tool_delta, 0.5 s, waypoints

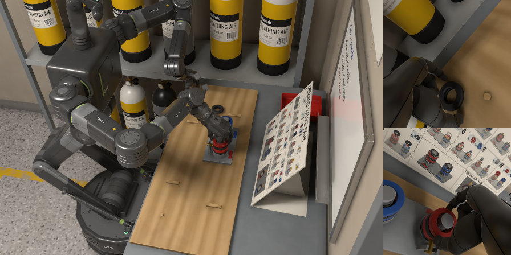R 52 1127 1063, 0 100 1, 94 1 -35, 32, tips 15 15 124, 15 79 125, 6 45 63, -10 43 56, -22 42 51. L -57 1199 1450, 0 100 0, -52 0 -86, 46, tips 15 -5 124, 15 -88 125, 7 -44 74, -10 -40 66, -21 -39 60. Base. Camera 2049, -4 70 71, 100 5 0

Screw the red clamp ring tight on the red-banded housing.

R499501502499499611485t501514498i501485498m500500500r500500500l500500500 L500500500500500500499t500500500i500500500m500500500r500500499l500500500 B500500500
